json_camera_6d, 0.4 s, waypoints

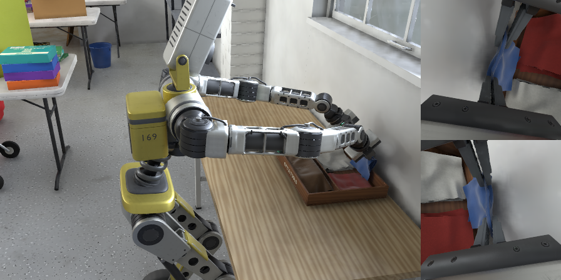R 579 56 1505, 56 36 74, 72 -67 -21, 9. L 564 7 1579, 70 69 18, -71 66 22, 3. Base. Camera 866, 0 -89 -47
{"right": {"position": [0.579, 0.056, 1.505], "rotation": [-0.418, -0.652, 0.632, 0.716, -0.665, -0.213], "gripper": 0.009}, "left": {"position": [0.564, 0.007, 1.579], "rotation": [-0.034, 0.280, -0.959, -0.714, 0.665, 0.220], "gripper": 0.003}, "base": [0.000, 0.000, 0.000]}

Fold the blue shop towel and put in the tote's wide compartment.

{"right": {"position": [0.557, 0.066, 1.505], "rotation": [-0.395, -0.666, 0.632, 0.756, -0.627, -0.188], "gripper": 0.006}, "left": {"position": [0.541, 0.018, 1.582], "rotation": [-0.019, 0.272, -0.962, -0.756, 0.626, 0.192], "gripper": 0.000}, "base": [0.000, 0.000, 0.000]}
